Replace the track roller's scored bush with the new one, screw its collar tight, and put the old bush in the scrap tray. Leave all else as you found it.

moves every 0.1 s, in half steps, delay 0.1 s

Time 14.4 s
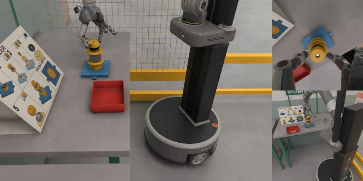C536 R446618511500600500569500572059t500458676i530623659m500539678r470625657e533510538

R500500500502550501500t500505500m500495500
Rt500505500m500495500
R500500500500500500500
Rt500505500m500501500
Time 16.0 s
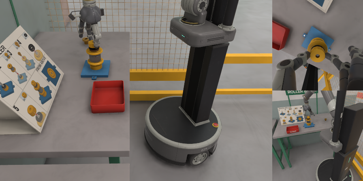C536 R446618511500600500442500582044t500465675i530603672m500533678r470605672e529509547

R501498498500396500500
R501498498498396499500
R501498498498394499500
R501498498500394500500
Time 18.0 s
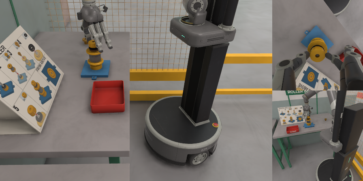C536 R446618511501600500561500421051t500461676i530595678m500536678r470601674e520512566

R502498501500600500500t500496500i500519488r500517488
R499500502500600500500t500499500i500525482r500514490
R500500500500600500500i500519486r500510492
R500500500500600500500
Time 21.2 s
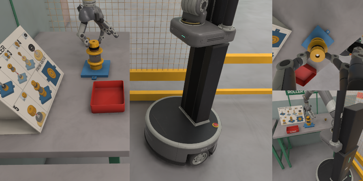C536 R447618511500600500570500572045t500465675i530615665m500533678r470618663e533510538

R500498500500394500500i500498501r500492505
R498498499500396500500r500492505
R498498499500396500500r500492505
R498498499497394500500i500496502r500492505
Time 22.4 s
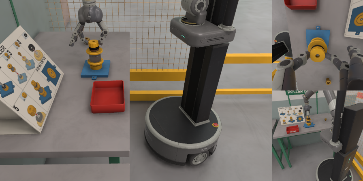C536 R446618511500600500401500489045t500465675i530602673m500533678r470598675e526509554

R501498498500398500500i500496502
R503498497500400500500i500496502
R501498498501400498500
R501498498501400498500
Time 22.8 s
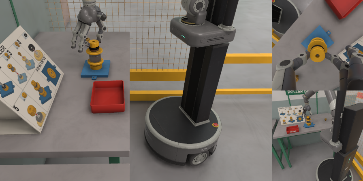C536 R446618511499600500437500422045t500465675i530597676m500533678r470595676e524510558

R501498498498400499500
R503498500500400500500
R503500500500400500500
R503500500501400498500t500519494i500499500m500469489e484510526
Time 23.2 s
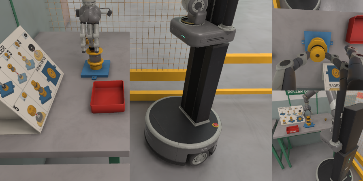C536 R446618511500600500510500401045t500465675i530596676m500533678r470595676e522511562

R503498500501398498500t500508498m500487497
R502498501500400500500t500499500i500501500m500501500
Rt500498500i500501500m500502500
R502500501500528500500t500498500m500503500
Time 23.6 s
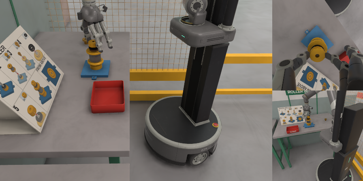C536 R446618511500600500577500436047t500463675i530595676m500533678r470595676e519513568

R500500500501584498500t500497500m500503500
R501500498500602500500t500494500i500512493m500506500r500512494
R500500500500602500500i500520488r500517491
R502500501500600500500i500522486r500517490
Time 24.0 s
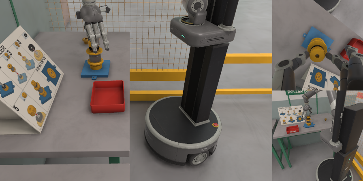C536 R446618510500600500541500409054t500460676i530598675m500537678r470597675e521512565

R500500500500600500500t500499500i500516489m500501500r500516489
R500500500500600500500i500510492r500513490
R499498502500600500500i500506495r500510492
R500498500500600500500r500506495
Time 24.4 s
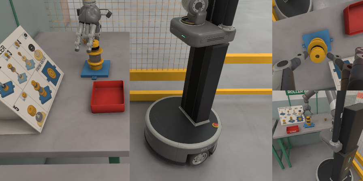C536 R446618511500600500465500406061t500457675i530620661m500541678r470619662e523510560

R500500500500600500500i500502498
R500500500500600500500i500501499
R500500500500602500500
R502500501500604500500
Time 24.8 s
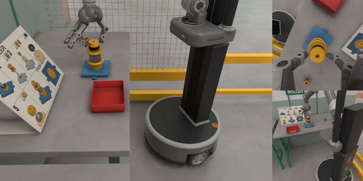C536 R446618511500600500409500458061t500457675i530624658m500541678r470625657e526509555

R503500500500606500500e507498485
R501500498500604500500
R499500502500604500500
R500498500500604500500
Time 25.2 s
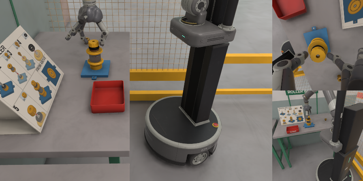C536 R446618511500600500407500537061t500457675i530624657m500541678r470625657e527509551

R501498498500604500500
R500500500500604500500
R500500500500604500500
R500500500500604500500
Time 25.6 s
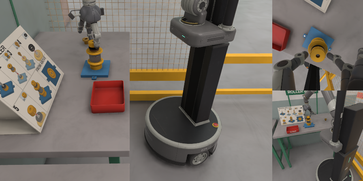C536 R446618511500600500464500593061t500457675i530624657m500541678r470625657e530509546

R500500500500604500500
R500500500500604500500
R500500500502604501500t500502500m500498500
R500500500502604501500t500510500m500489500
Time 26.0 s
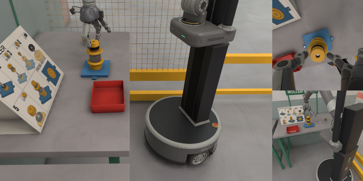C536 R446617511500600499542501591061t500457675i530624657m500541678r470625657e532509541

R500500500500604500500t500504500i500499501m500493499r500499501e507506479
R500500500500578500500i500500499m500497500r500500499
R500500500500532500500t500501500r500500499
Rt500509499i500498502m500486497r500498502
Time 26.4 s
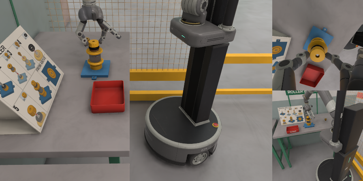C536 R446618511500600500592500539050t500462676i530624658m500535678r470624658e534510536

Rt500518496i500496504m500472492r500495504
Rt500524493i500493506m500464487r500493506
R499500502500472500500i500492506r500492506
R499500502500428500500t500524493i500492506m500465487r500492506
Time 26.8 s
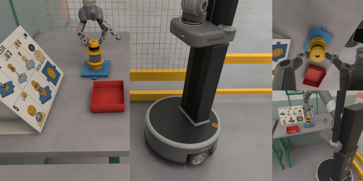C536 R447618511500600500593500537045t500464676i530620661m500532678r470619661e534510536

R499500502500402500500i500492506r500492506
R499500502500396500500i500492505r500492505
R499498502500394500500i500492505r500492505
R498500499500394500500i500492505r500492505
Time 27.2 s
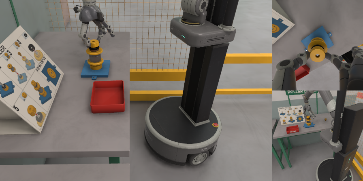C536 R447618511500600500551500586045t500464675i530611668m500533678r470610668e532510540

R498500499500394500500i500492505r500492505
R498498499500396500500i500492505r500492504
R498500499500394500500i500493504r500493503
R498500499498394499500r500494503
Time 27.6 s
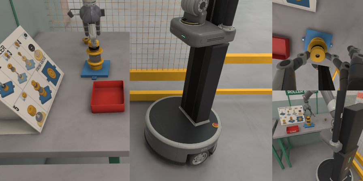C536 R447618511500600501472499596045t500465675i530601673m500533678r470601673e530509545

R498500499498396499500
R500500497500396500500
R500500497500394500500e487500528
R500500497498394499500
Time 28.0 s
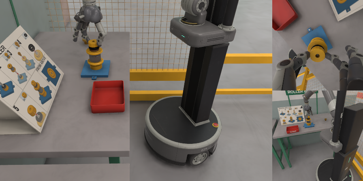C536 R446618511500600501411500545045t500465675i530597676m500533678r470595676e528509550

R500500497498396499500
R501500496500396500500
R501500496500398500500
R503500497498398499500
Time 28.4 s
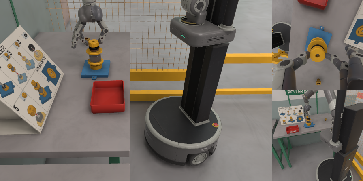C536 R446617511499600500406500466045t500465675i530597676m500533678r470595676e526509555

R503500497498398499500
R503500497501400498500
R503500497501400498500
R504500498500400500500
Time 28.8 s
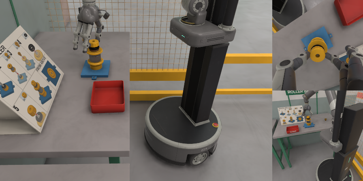C536 R446617511500600500457500410045t500465675i530597676m500533678r470595676e523510560

R504500498500400500500
R503500500501400498500
R503500500501400498500t500518495m500472491
R503500500500398500500t500506499m500490498
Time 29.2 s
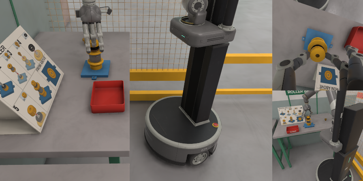C536 R446617511500600500533500406045t500464675i530597676m500533678r470595676e521511564

R503500500500402500500t500499500m500501500
R503500500501462498500t500498500m500502500
R502500501501544498500t500497500m500503500e500500497
R502500501500590500500t500496500m500504500
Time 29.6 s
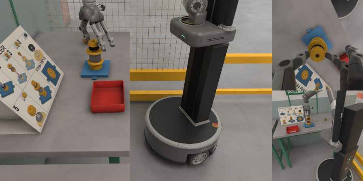C536 R446617511500600500580500440049t500462676i530597676m500535678r470595676e519512567

R500500500500602500500t500494500i500513492m500506500r500514492
R500500500500602500500t500496500i500517490r500517491
R500500500500600500500i500516490m500503500r500517490
R500500500500600500500i500516489r500516489
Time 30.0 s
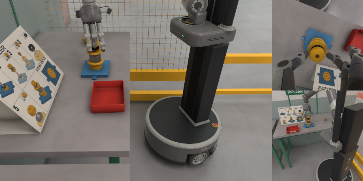C536 R446617511500600500519500402059t500458676i530607670m500540678r470605671e521511563

R500500500500600500500i500512491r500512490
R500498500500600500500i500509493r500510492
R502498501500600500500i500504496
R500500500500600500500r500503497
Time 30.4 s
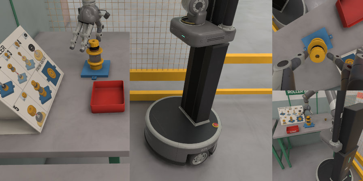C536 R446617511500600500444500417060t500457676i530623659m500541678r470621660e524510559

R500500500500600500500
R500500500500600500500r500501499
R500500500500600500500r500505496
R500500500500602500500r500505496
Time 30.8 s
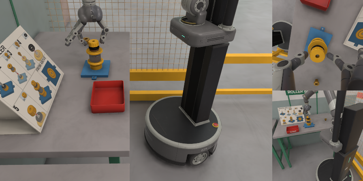C536 R446617511500600500402500481060t500457676i530624657m500541678r470621660e526509554

R500500500500604500500r500502498
R502500501500604500500
R500498500502604501500e508500484
R500498500502604501500r500502498
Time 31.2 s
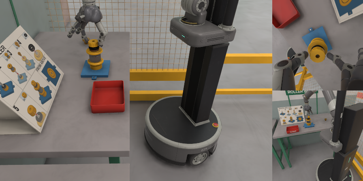C536 R446617511500600500413501549060t500457676i530624657m500541678r470624658e528509549

R500500500500604500500r500503497
R501500498500604500500
R501500498500604500500
R500500500500604500500
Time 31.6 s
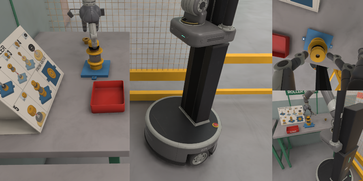C536 R446617511500600500485500599060t500457676i530624657m500541678r470622659e530509545

R500500500500604500500r500504496
R500500500500604500500t500503500m500497500r500503497
R500502500500604500500t500511500m500489500
R500502500502604501500t500505500i500499501m500492499r500502498
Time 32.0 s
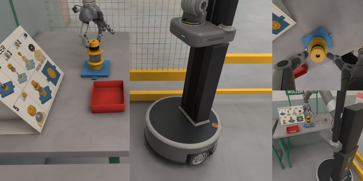C536 R446617511500600499562500579060t500457676i530624657m500540678r470622659e533509539

R500500500502572501500t500503500i500501500m500497500r500503497
R500498500500528500500t500504499i500500501m500494499r500503497
Rt500513497i500494505m500480495r500500499
Rt500522494i500493506m500468489r500497503
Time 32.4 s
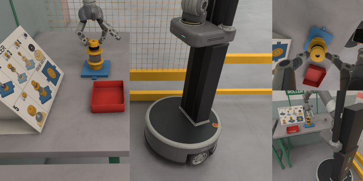C536 R447617510500600500593500537049t500462676i530625656m500534678r470621660e534510535

Rt500523493i500490508m500466487r500494505
R499500502500468500500t500524493i500494505m500465487r500494505
R499498502500424500500i500495503r500493505
R500498500500400500500i500498502r500494504
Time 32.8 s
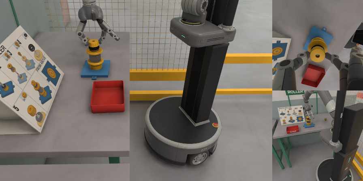C536 R446617511500600500589500546044t500465675i530612668m500533678r470615665e534510536

R500498500500394500500i500498501r500496503e487494531
R500498500500394500500i500494504m500464487r500495503
R499498502500396500500
R500498500500396500500r500498501
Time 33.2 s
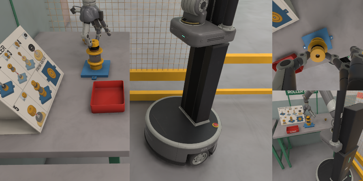C536 R447617511500600500529500596044t500465675i530608670m500533678r470609670e532509542

R498500499500394500500i500498501r500497501
R498500499498394499500r500496502
R498498499498396499500
R498500499500396500500i500499500r500495503
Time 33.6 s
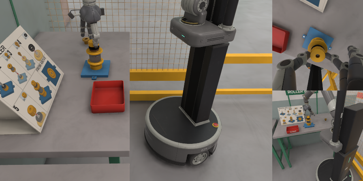C536 R447617511500600500451500587044t500465675i530603673m500533678r470603672e529509547

R498500499499396502500
R500498497498394499500i500498501
R500500497498396499500i500496502r500499500
R500500497500398500500
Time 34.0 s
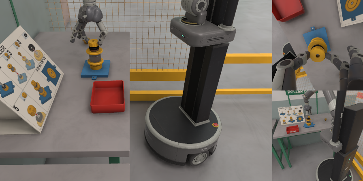C536 R446617511500600500403500524044t500465675i530602673m500533678r470599675e527509552

R500498497500398500500
R500500497500400500500i500498501r500498501
R501500498498400499500e487506525
R503500497501400498500
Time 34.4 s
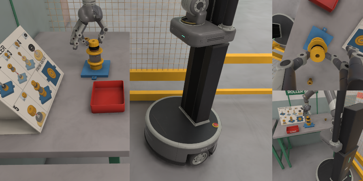C536 R446617511499600500415500448044t500465676i530598675m500533678r470598675e526509556

R503500497501400498500
R503500497500400500500
R501500498498400499500
R503500500500400500500
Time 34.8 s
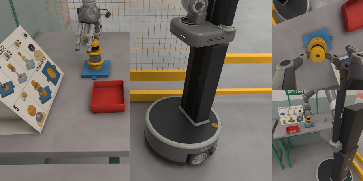C536 R446617511500600500475500403044t500465676i530598675m500533678r470596676e523510561

R503500500500400500500
R503500500501400498500
R503500500501400498500
R503500500500402500500e487508525
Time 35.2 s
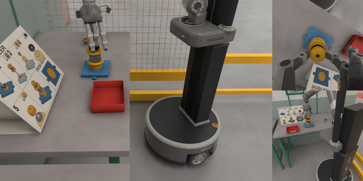C536 R446617511500600500551500414044t500465676i530598675m500533678r470596676e521512565

R502496501500430500500
R502492501500472500500
R501488498500496500500
R502484501
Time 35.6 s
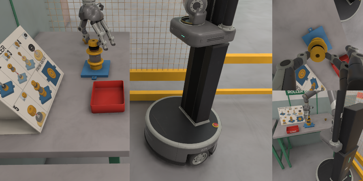C536 R446617511500600500587500450044t500465676i530598675m500533678r470596676e519513568

R500488500
R500494500
hold
hold
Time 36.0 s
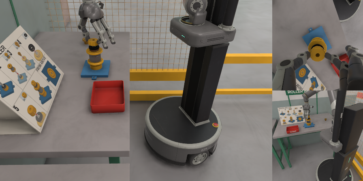C536 R446615511500600500586500450044t500465676i530598675m500533678r470596676e519512568

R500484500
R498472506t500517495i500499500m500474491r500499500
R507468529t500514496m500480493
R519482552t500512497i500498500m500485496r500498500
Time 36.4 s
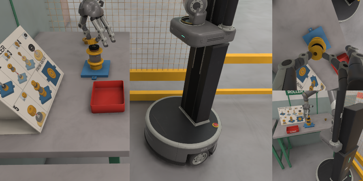C536 R447611511500600500586500450030t500470675i530597676m500524676r470596676e521511569

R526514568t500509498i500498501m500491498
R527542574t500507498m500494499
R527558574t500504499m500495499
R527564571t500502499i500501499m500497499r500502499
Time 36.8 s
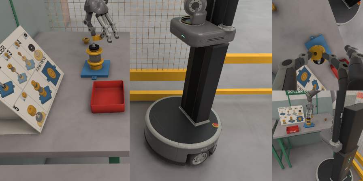C536 R452614525500600500586500449031t500470675i530595676m500525677r470594676e527506575

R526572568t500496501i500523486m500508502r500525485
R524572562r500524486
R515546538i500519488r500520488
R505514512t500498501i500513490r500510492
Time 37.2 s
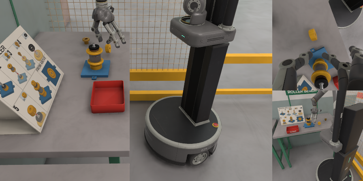C536 R457629540500600500586500449031t500471675i530611667m500526677r470612667e529506581

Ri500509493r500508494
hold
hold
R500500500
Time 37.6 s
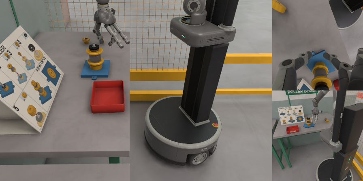C536 R458631541500600500586500449035t500470676i530625657m500528678r470624657e529506582

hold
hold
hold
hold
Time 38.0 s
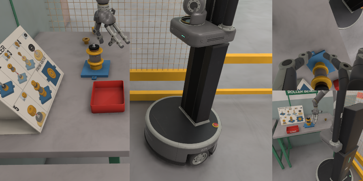C536 R458631541500600500586500449035t500469676i530625657m500528678r470625657e528506581

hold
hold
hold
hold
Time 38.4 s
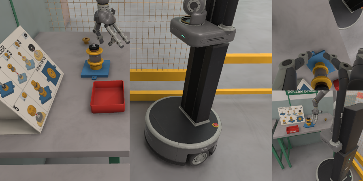C536 R458631541500600500586500449035t500469676i530625657m500528678r470625657e528506581

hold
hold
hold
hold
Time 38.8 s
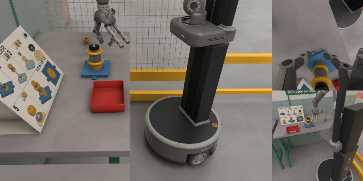C536 R458631541500600500586500449035t500469676i530625657m500528678r470625657e528506581

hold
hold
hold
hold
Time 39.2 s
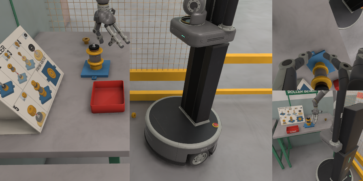C536 R458631541500600500586500449035t500469676i530625657m500528678r470625657e528506581

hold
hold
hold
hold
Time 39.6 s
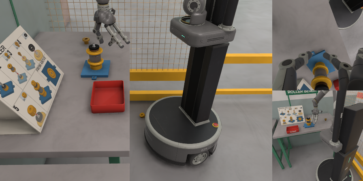C536 R458631541500600500586500449035t500469676i530625657m500528678r470625657e528506581

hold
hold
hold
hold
